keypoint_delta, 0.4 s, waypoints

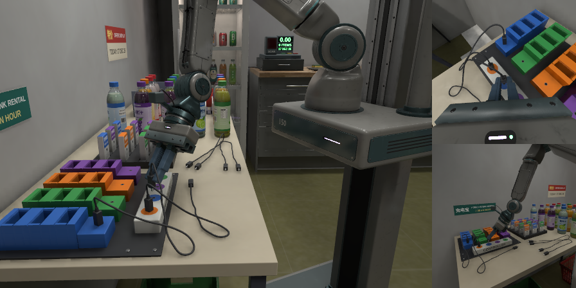R -133 275 643, -35 76 -55, -84 0 54, 12. Base. Camera 357, 0 30 95, 100 0 0

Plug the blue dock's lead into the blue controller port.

R501504500490501507510500494 B500500500
